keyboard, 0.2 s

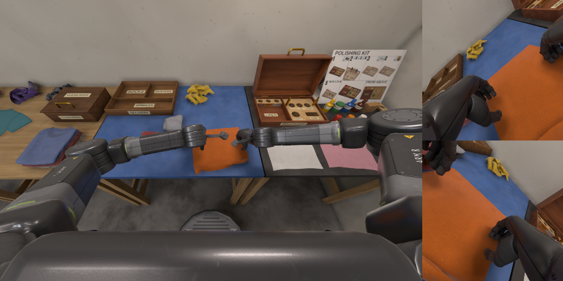R 154 609 399, 1 100 -1, -24 2 97, 27, tips 15 27 124, 21 68 125, 4 69 124, -13 69 121, -28 71 109. L -43 562 378, 0 100 -1, 3 -1 -100, 34, tips 15 -22 125, 21 -71 125, 4 -71 125, -13 -72 122, -28 -73 109. Base. Head 0 54. Camera 624, 0 82 58, 100 0 0

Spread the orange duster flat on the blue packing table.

R> d3 z7 L> x1
